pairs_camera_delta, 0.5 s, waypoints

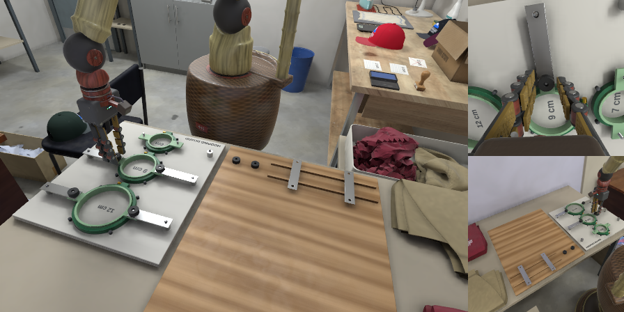R -337 -11 767, -5 77 64, 38 -58 72, 33. Base. Camera 559, 4 -77 -64

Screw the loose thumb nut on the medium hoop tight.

position x=+0 y=-1 z=-1 rotation rx=+3.1 ry=-53.1 rz=-44.0 | base forward=+0 left=+0 turn_left=+0.0
